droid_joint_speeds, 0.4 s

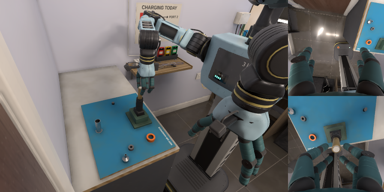R joints 120 63 -111 125 -75 89 -13, 384 -225 200, -1 -1 -100, -30 -95 1, 35, tips 19 -25 131, 19 25 131, -19 17 131, -19 -16 131. L joints 123 43 -103 98 -65 97 -36, 457 175 303, 0 0 -100, 0 -100 0, 112, tips 19 66 131, 19 -66 131, -19 -66 131, -19 66 131. Torso joints 671. Base. Camera 729 237 586, -48 -64 -59, -83 55 7

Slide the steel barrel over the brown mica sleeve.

[0.04, -0.01, 0.04, -0.02, 0.05, 0.05, 0.00, 0.65, 0.000, 0.005, 0.000, 0.000, -0.008, 0.000, 0.000, 0.000, 0.000, 0.000, 0.000, 0.000, 0.00, 0.00, 0.00, 0.00, 0.00, 0.00, 0.00, 0.00, 0.000, 0.000, 0.000, 0.000, 0.000, 0.000, 0.000, 0.000, 0.000, 0.000, 0.000, 0.000, 0.000, 0.000, 0.000, 0.000]
